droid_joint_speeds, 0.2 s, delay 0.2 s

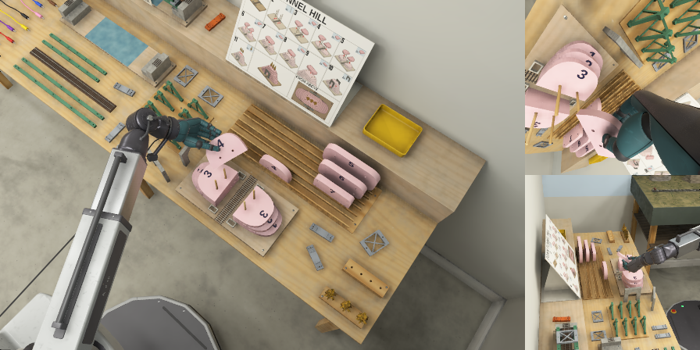R joints -29 88 146 -49 -74 -51, 709 164 182, 35 -92 -21, 51 37 -78, 10, tips 15 34 121, 20 59 122, 4 59 122, -12 59 119, -27 57 107. Torso joints 693. Base. Camera 381 -296 1386, 27 23 -93, 66 -76 0

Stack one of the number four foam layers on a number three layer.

[-0.07, 0.09, -0.080, 0.02, -0.31, -1.18, 1.00, 0.000, 0.000, 0.000, 0.000, 0.000, 0.000, 0.000, 0.000, 0.000, 0.000, 0.000, 0.000, 0.000, 0.000, 0.000, 0.000, 0.000, 0.000, 0.00]
